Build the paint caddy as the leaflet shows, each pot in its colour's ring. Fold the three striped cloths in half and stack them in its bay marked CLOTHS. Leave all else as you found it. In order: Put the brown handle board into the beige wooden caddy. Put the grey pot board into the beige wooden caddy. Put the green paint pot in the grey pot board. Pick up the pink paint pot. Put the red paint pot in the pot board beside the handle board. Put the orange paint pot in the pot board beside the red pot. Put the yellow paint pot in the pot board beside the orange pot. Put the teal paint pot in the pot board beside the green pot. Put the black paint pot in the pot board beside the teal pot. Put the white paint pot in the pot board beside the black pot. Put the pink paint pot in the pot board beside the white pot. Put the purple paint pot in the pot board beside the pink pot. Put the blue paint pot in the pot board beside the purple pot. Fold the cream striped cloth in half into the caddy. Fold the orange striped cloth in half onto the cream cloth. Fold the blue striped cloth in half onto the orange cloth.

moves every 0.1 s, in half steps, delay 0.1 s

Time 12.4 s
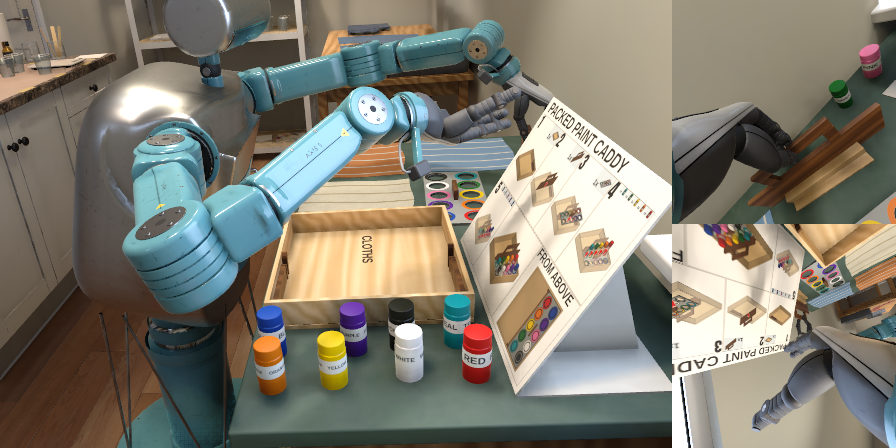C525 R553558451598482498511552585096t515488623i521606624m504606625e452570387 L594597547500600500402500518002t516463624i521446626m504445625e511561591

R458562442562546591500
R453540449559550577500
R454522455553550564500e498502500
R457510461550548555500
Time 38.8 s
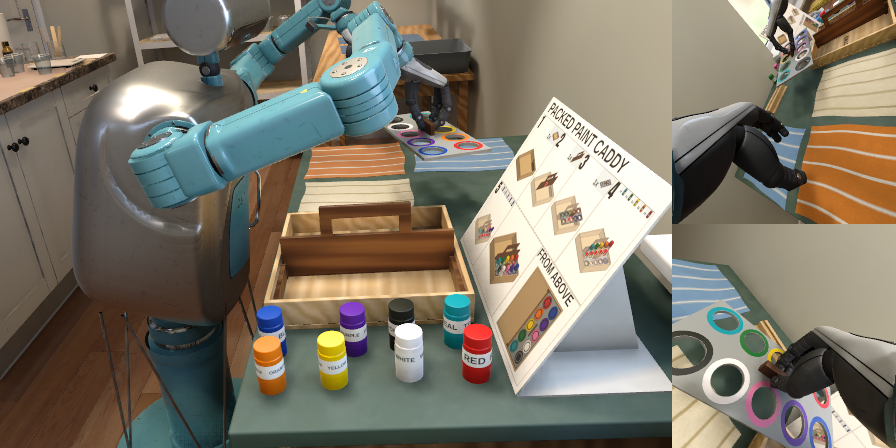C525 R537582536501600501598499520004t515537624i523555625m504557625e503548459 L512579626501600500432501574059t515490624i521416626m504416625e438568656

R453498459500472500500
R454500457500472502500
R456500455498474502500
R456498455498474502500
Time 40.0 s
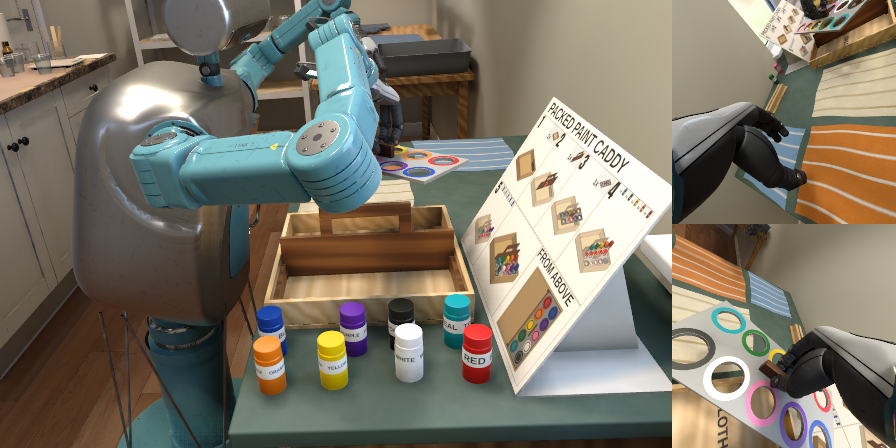C525 R513582505500600500571500570004t515537624i521556625m504557624e492559417 L512579626501600500432501574059t515490624i521416626m504416625e438568656

R484500428498472502500e445520436
R486500425498474502500
R488500425500474500500
R488500425500472500500
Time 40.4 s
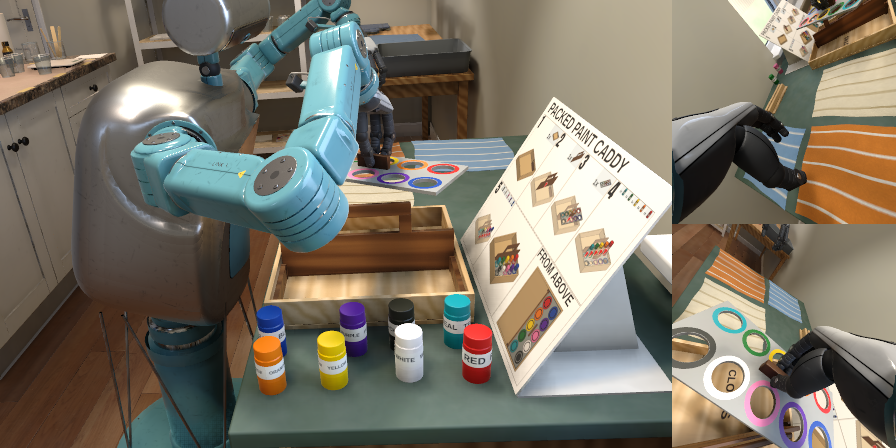C525 R508582488500600500554500584004t516537624i521556625m504557624e481564403 L512579626501600500432501574059t515490624i521416626m504416625e438568656

R488500425500472500500
R487500423498474500500
R487502423498474500500
R488502425498472500500
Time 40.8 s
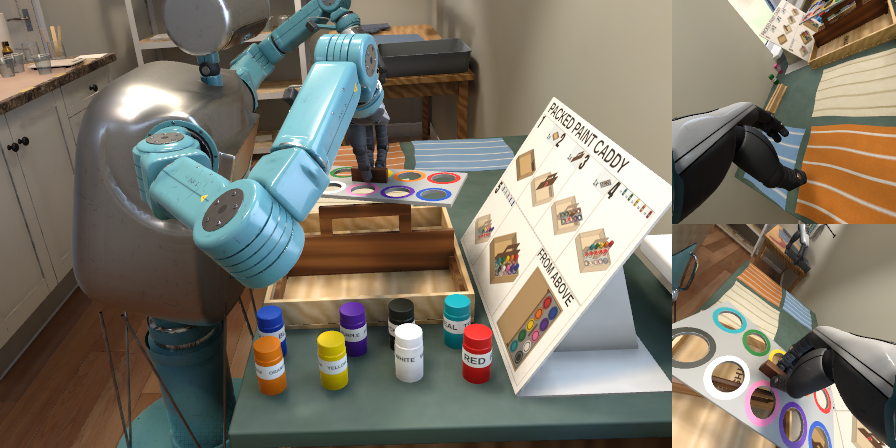C525 R506582474500600501538499592004t516537624i521556625m504557624e468569394 L512579626501600500432501574059t515490624i521416626m504416625e438568656

R488502427498472500500
R489506431500476500500
R489522447500480500500
R494540464498486500500
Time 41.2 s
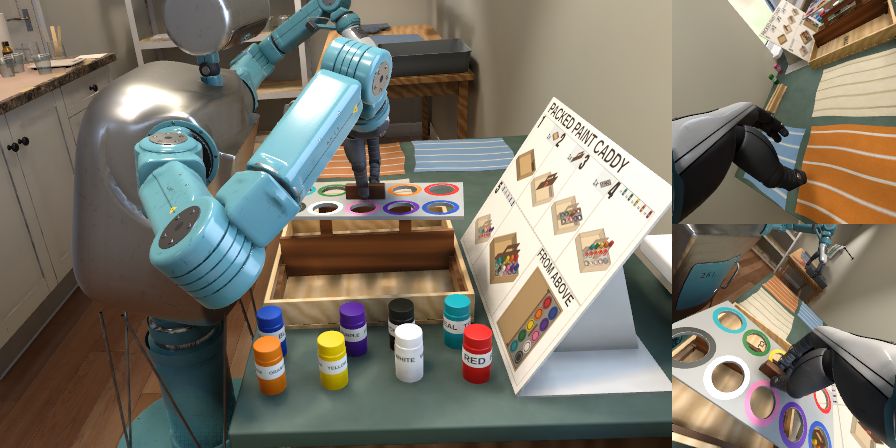C525 R503583456500600501517499598004t516537624i521556625m504557624e458571389 L512579626501600500432501574059t515490624i521416626m504416625e438568656

R497558484498492500500
R499568496
R498568502
R500558502
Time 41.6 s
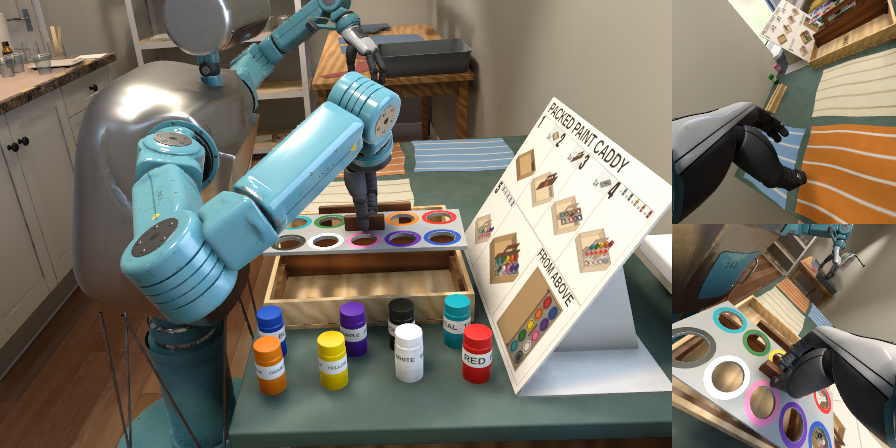C525 R502594451500600500511500599004t516537624i521556625m504557624e451573387 L512579626501600500432501574059t515490624i521416626m504416625e438568656

R500548502500498500500
R500538502t504532484
R500528500
R500518500
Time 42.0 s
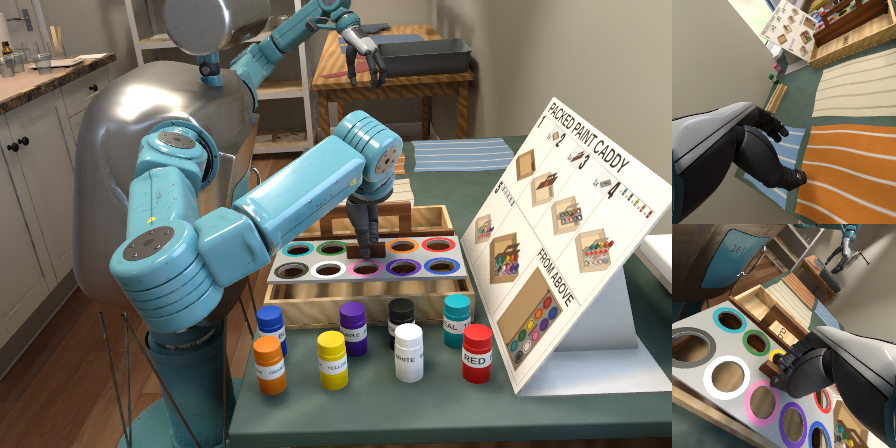C525 R502605452500600500510500600004t515537624i521556625m504557624e448575386 L512579626501600500432501574059t515490624i521416626m504416625e438568656

R500510500
hold
hold
hold
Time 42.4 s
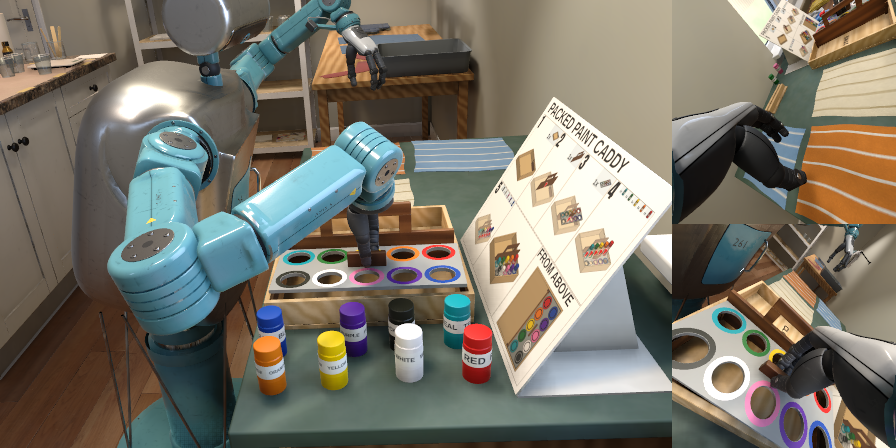C525 R502608452500600500510500600004t515537624i521556625m504557624e448575386 L512579626501600500432501574059t515490624i521416626m504416625e439568656

R500500502
R500502502502498500500
R500504502502496502500
R500506502502496502500
R501506504502496502500
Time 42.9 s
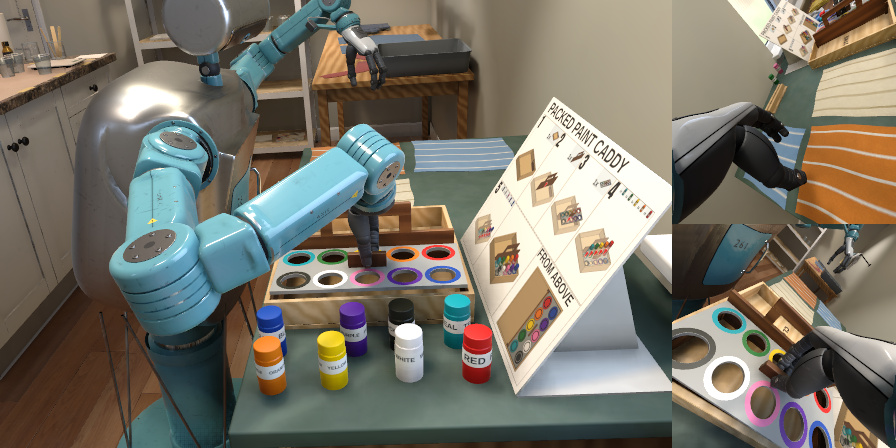C525 R502609452500600501508499600004t515537624i521556625m504557624e448576386 L512579626501600500432501574059t515490624i521416626m504416625e439568656

R500504502502496500500
R500504500
hold
R500502500
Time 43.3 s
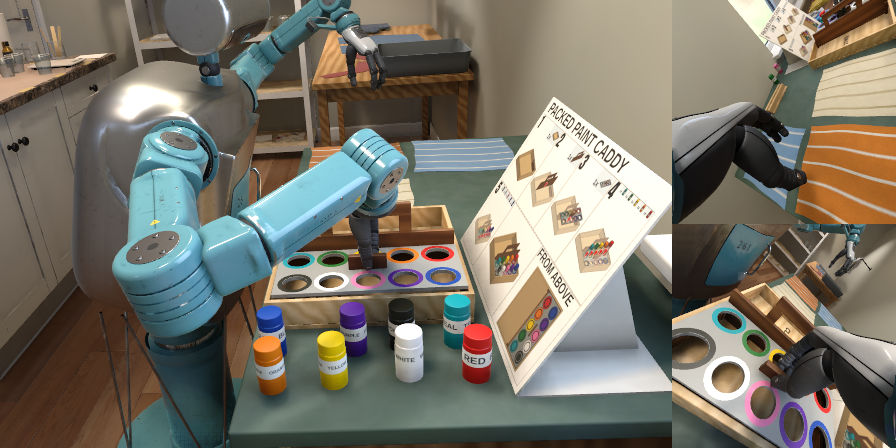C525 R503610452500600502506498600004t515537624i521556625m504557624e448576386 L512579626501600500432501574059t515490624i521416626m504416625e439568656

R500502500
R498504500
R498506500
R500506500
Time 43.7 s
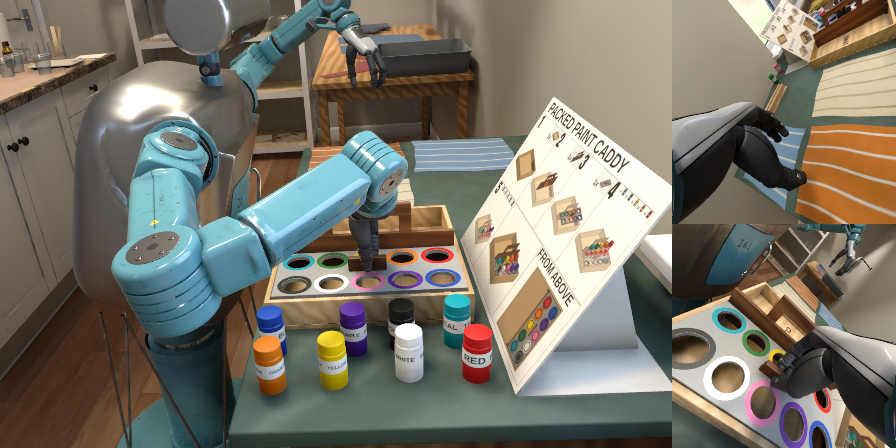C525 R502611452500600502506498600004t515537624i521556625m504557624e448576386 L512579626501600500432501574059t515490624i521416626m504416625e438568656

R500504500
R500504500
R500506500
R500506500
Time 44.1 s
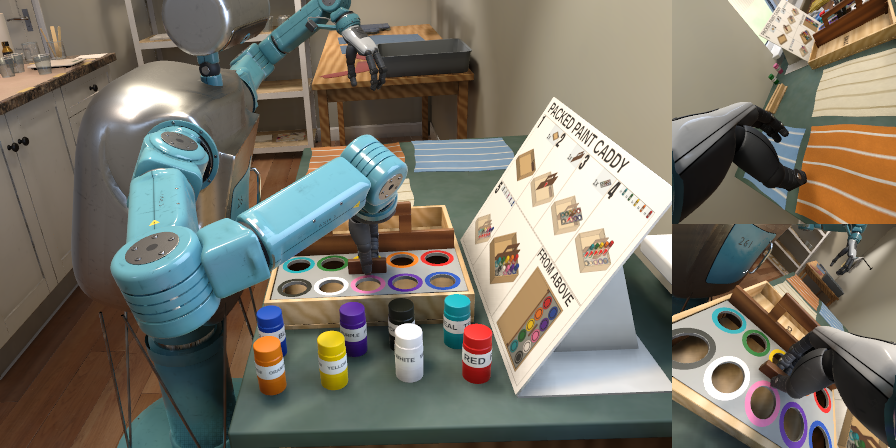C525 R502612452500600502506498600004t515537624i521556625m504557624e448576386 L512579626501600500432501574059t515490624i521416626m504416625e438568656

R500506500
R500506500
R500506500
R500506500
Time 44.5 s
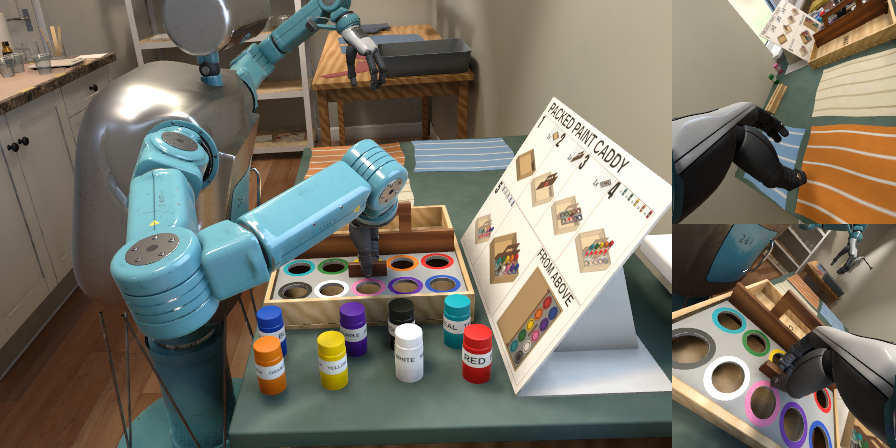C525 R502613452500600502506498600004t515537624i521556625m504557624e448577386 L512579626501600500432501574059t515490624i521416626m504416625e438568656

R500508500
R500506500
R500500500
hold
hold
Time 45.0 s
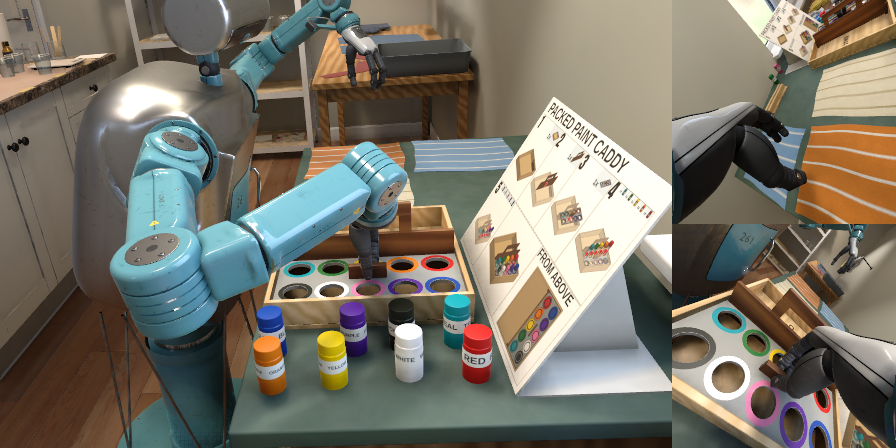C525 R502614452500600502506498600004t515537624i521556625m504557624e448577386 L512579626501600500432501574059t515490624i521416626m504416625e438568656

hold
R500500500
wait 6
Rt503526489i499481491m500492496
Rt501510497i500492498m500497499
Rt500499500i499500500m500501500
Rt500499500i499501500
Rt500499499i499502499m500502499
Rt500499500i500502500m500502500
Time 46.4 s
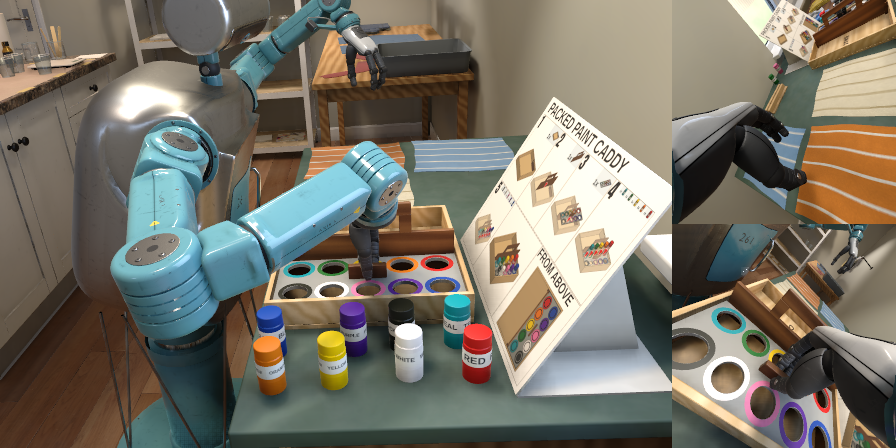C525 R502614452500600502506498600008t515535624i521557626m504558625e448577386 L512579626501600500432501574059t515490624i521416626m504416625e438568656

Rt500495500i499506500m500505500
Rt500491500i500508500m500508501
Rt500493500m500506501
hold
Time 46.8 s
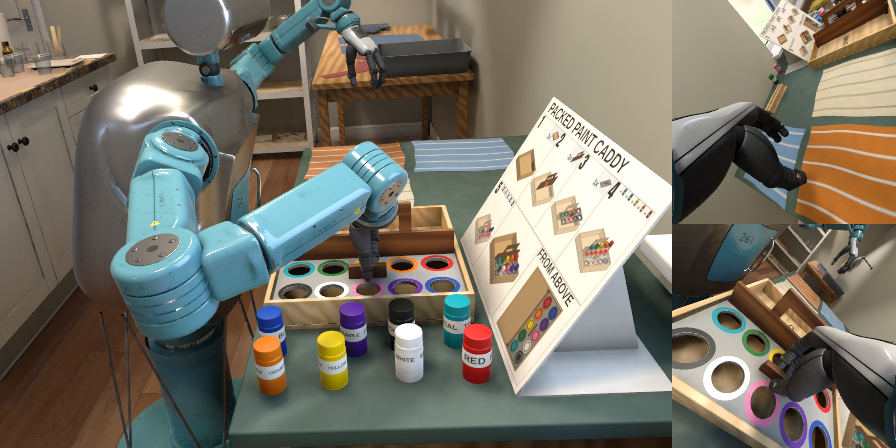C525 R502614452500600502506498600014t515532624i520561626m504562625e448577386 L512579626501600500432501574059t515490624i521416626m504416625e439568656

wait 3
Rt500501500
hold
Rt500500501m500501500
R500492500t500499500
R500480500t500498500i500502500m500502500
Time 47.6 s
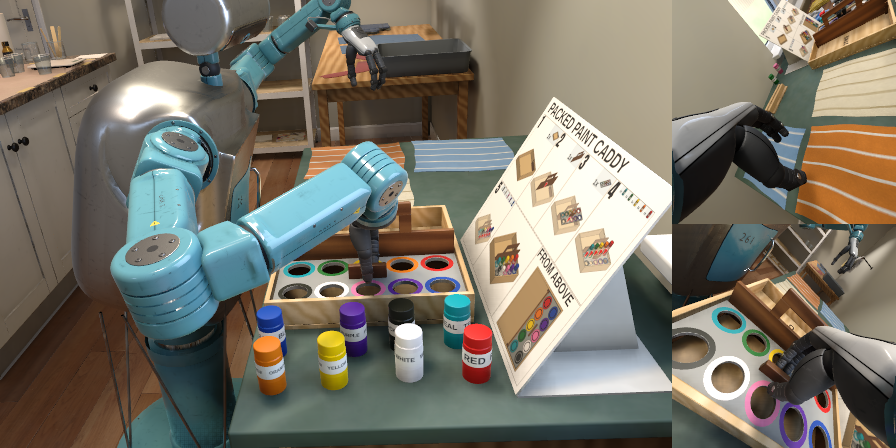C525 R502614452500600502506498600024t515527624i521566625m504566626e448577386 L512579626501600500432501574059t515490624i521416626m504416625e438568656

R500466500
R500454500
R500444498500502502500t500497500i500503500m500503500
R501442494500506502500t500498500i500502500m500502500
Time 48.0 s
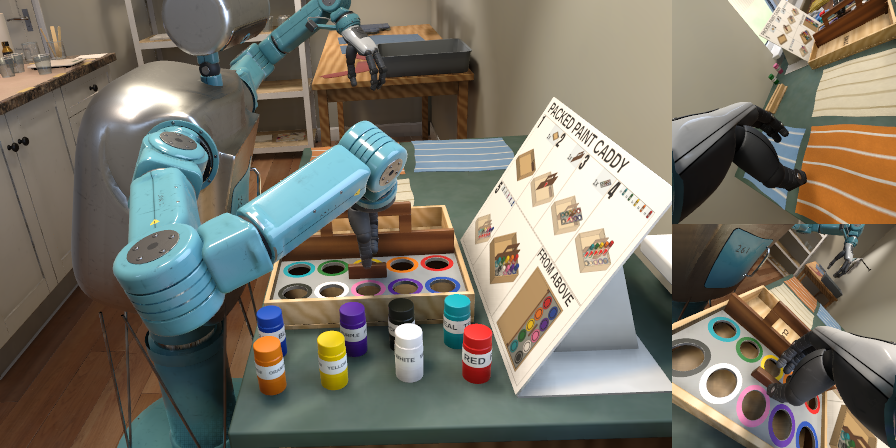C525 R502606452500600502506498600028t515525624i521568625m504568626e449576387 L512579626501600500432501574059t515490624i521416626m504416625e439568656

R502450488500512502500t500497500i500503500m500503500
R503458481500518502500
R503466479500522502500t500497500i500503500m500503500
R504472477501526504500i500501500m500501500
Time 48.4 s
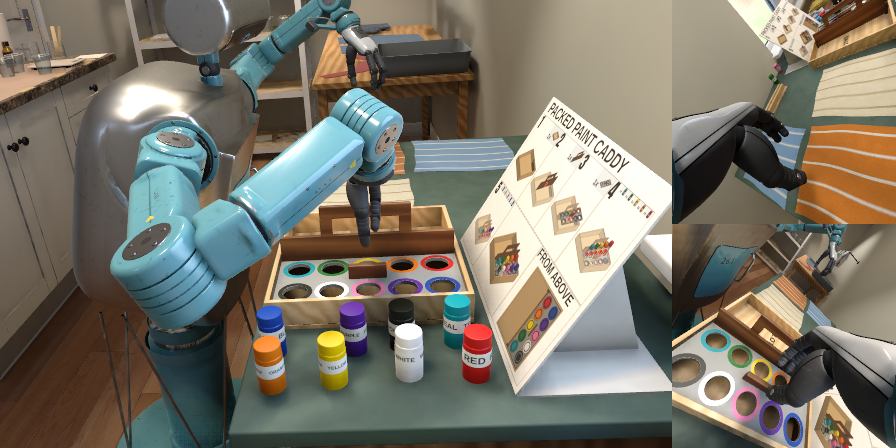C525 R503595449498600503516497599034t515523624i521571625m504571626e449574386 L512579626501600500432501574059t515490624i521416626m504416625e439568656

R504474475501526504500t500497500i500503500m500503500
R504474473500526502500i500501500m500501500
R502474473498526502500t501496500i500504500m500504500
R502474475499526504500t501498500i500501500m500501500
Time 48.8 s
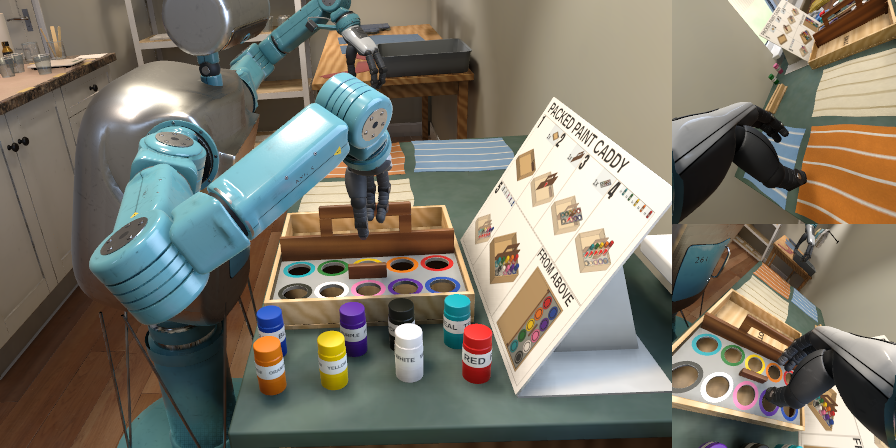C525 R504590444497600504535498594039t515520624i521574625m504574626e445571385 L512579626501600500432501574059t515490624i521416626m504416625e438568656

R504474475501526504500t500497500i500504500m500504500
R504474475500526502500i500501500m500501500
R502476477500522502500t500497500i500503500m500503500
R503480481500520502500t500498500i500501500
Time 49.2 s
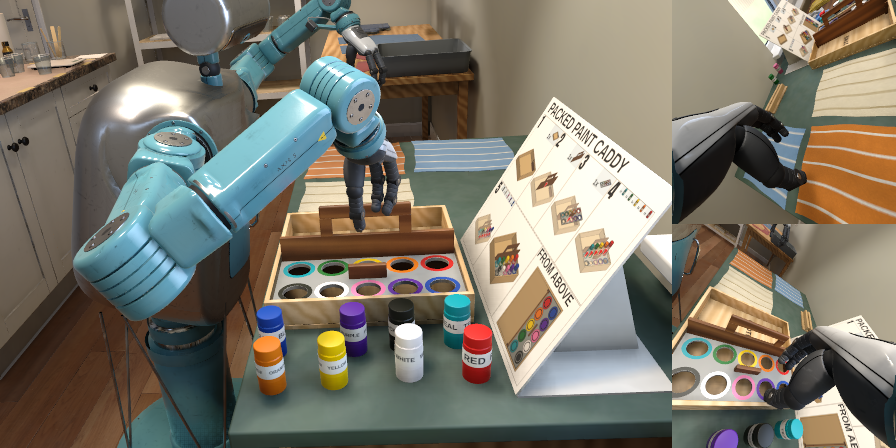C525 R504584439495600504552499585045t515517624i521577625m504577626e441570385 L512579626501600500432501574059t515490624i521416626m504416625e438568656

R502486486498514502500t500498500i500502500m500502500
R501490492498510502500
R501496496
hold
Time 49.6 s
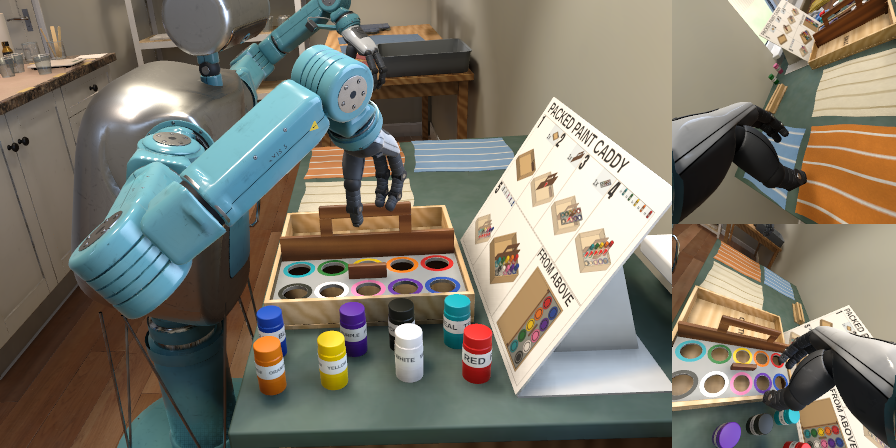C525 R504581436494600504560500580049t515515624i521579625m504579626e441569385 L512579626501600500432501574059t515490624i521416626m504416625e438568656

hold
R500500500
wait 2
B500500498
B499501490
B498503479
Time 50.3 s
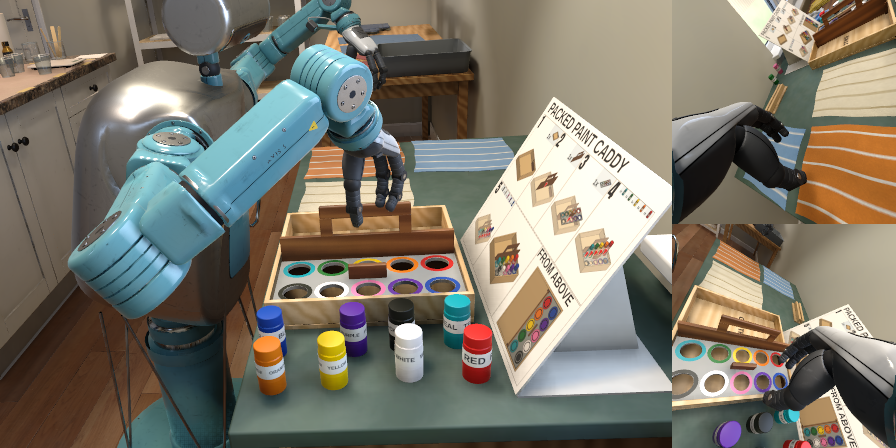C525 R504581436494600504560500580050t515515624i521579625m504579626e440569385 L512579626501600500433501574059t515490624i521416626m504416625e439568656

B498504467
B497505456
B496506446
B496507438
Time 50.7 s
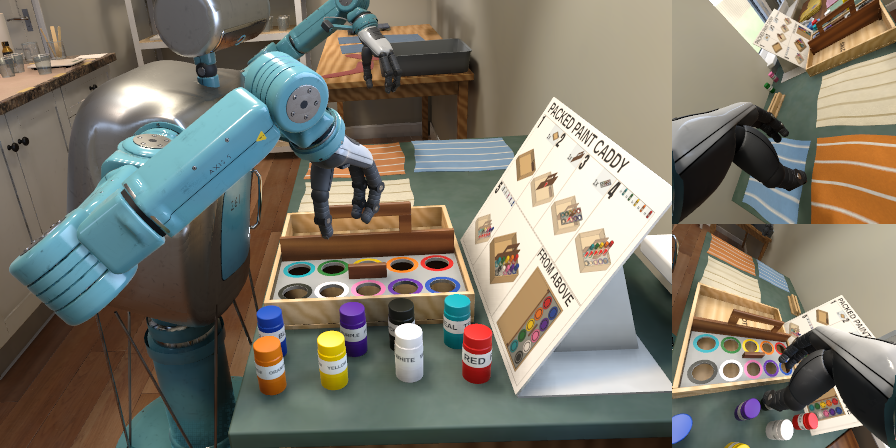C525 R493581426495600505569500572050t515515624i521579625m504579626e426569383 L523579614501600500442501581059t515490624i521416626m504416625e450568653

B496508432
B496508428
B495509425
B495509424
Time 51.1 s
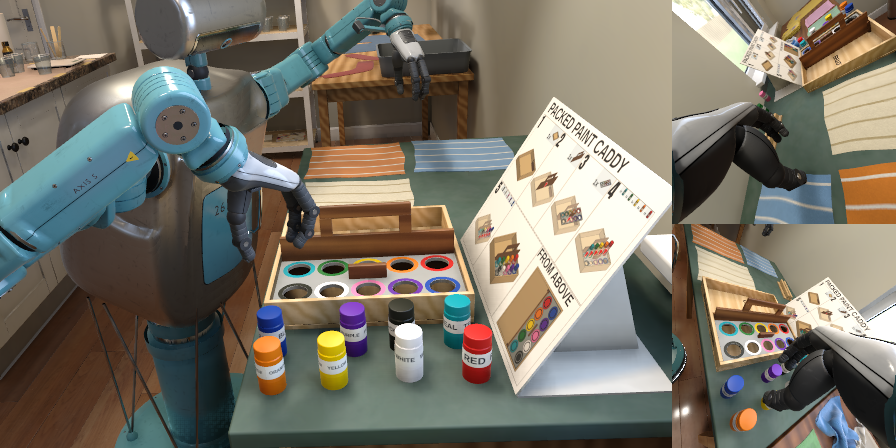C525 R472581414496600506581500558050t515515624i521579625m504579626e396569385 L536579593500600499458501591059t515490624i521416626m504416625e475568644

B495508426
B495508429
B496508433
B496507440
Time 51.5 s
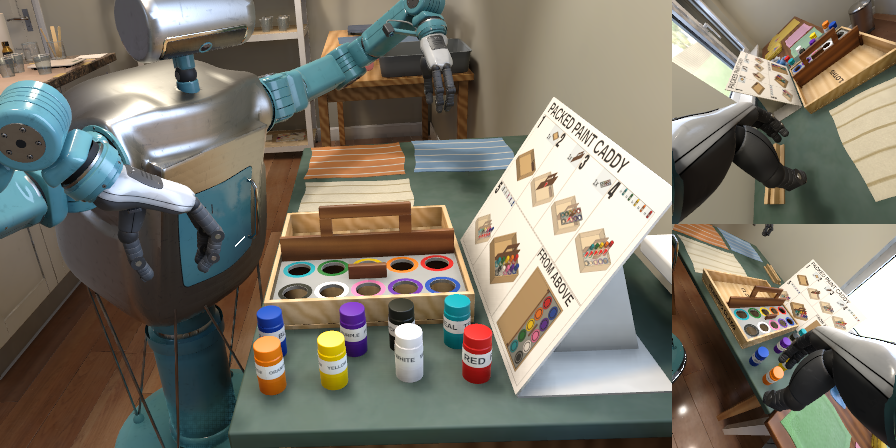C525 R441581405497600507594500535050t515515624i521579625m504579626e363569394 L548579561500600500482501598059t515490624i521416626m504416625e499568628

B497506449
B497505458
B498503468
B499502480
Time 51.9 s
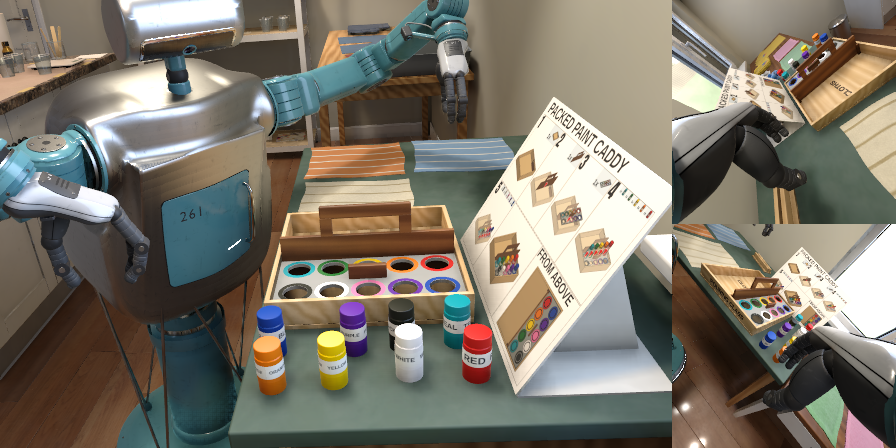C525 R423581403498600507597500522050t515515624i521579625m504579626e341569405 L551579543500600500496501600059t515490624i521416626m504416625e514568614

B499501492
hold
hold
hold
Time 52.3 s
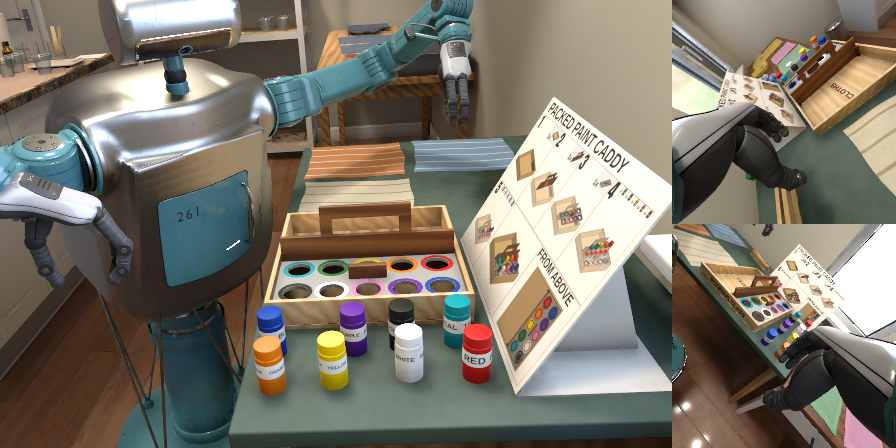C525 R418581403498600507598500519050t515515624i521579625m504579626e337569408 L551579539500600499499501600059t515490624i521416626m504416625e517568610

hold
hold
L508502497
L517504491500498498500
L526506486502496498500
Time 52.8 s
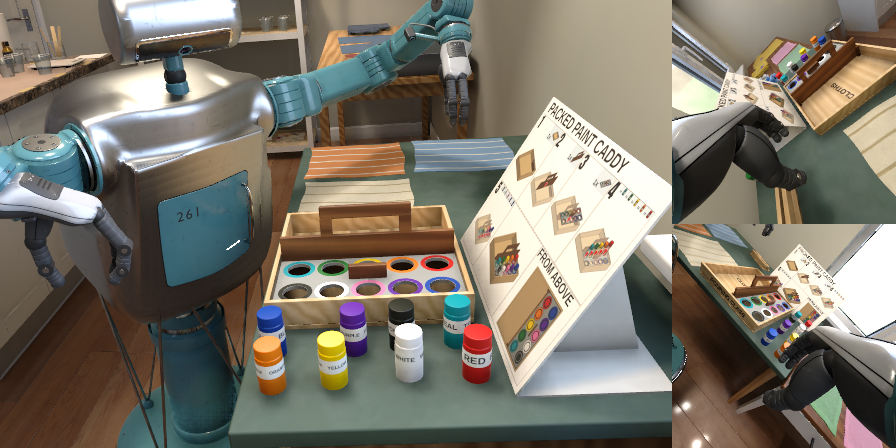C525 R418581403498600507598500519050t515515624i521579625m504579626e337569408 L551579539500600499499501600059t515490624i521416626m504416625e517568610

L536506482502494498500
L548508474499492496500
L558512468499490496500m500501500
L561514467501490496500
